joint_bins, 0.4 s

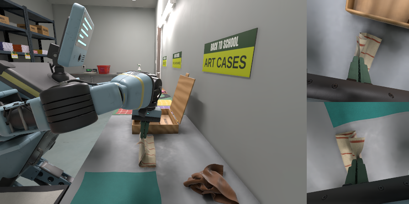R joints 144 32 -98 92 114 -91 -31, 528 -143 111, -12 7 -99, -99 -1 12, 2. L joints 132 11 -82 79 103 -99 -19, 526 2 110, -12 -7 -99, 99 1 -12, 2. Torso joints 276. Base. Camera 524 -751 398, 7 97 -23, 100 -6 2

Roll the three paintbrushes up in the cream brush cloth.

133 127 131 127 128 124 129 2 136 128 126 129 130 128 129 1 128 128 128 128
